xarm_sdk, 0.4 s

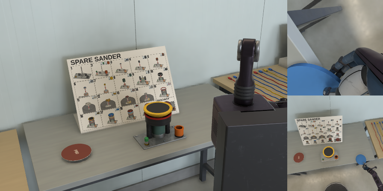R 584 -278 6, 75 64 -14, -11 -9 -99, 19, tips 13 23 105, 20 55 106, 5 55 105, -8 34 55, -18 33 50. Base. Camera -928 381 952, 91 -5 -42, -7 -100 -4
arm.set_servo_cartesian([583.9, -278.4, 5.7, -98.1, 0.0, -49.7])
arm.set_gripper_position(203)
arm.move_thumb(12.8, 23.1, 104.7)
arm.move_index(20.2, 54.8, 105.8)
arm.move_middle(5.4, 55.1, 105.3)
arm.move_ring(-8.0, 34.0, 55.1)
arm.move_little(-17.5, 33.3, 49.8)
base.move(0.0, 0.0, 0.0)

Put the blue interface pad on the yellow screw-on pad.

arm.set_servo_cartesian([583.9, -278.5, 5.7, -98.1, 0.0, -49.7])
arm.set_gripper_position(47)
arm.move_thumb(12.8, 30.5, 104.7)
arm.move_index(20.2, 44.8, 105.8)
arm.move_middle(5.4, 47.7, 105.3)
arm.move_ring(-8.1, 34.2, 55.1)
arm.move_little(-17.3, 33.3, 49.8)
base.move(0.1, -0.2, 0.0)
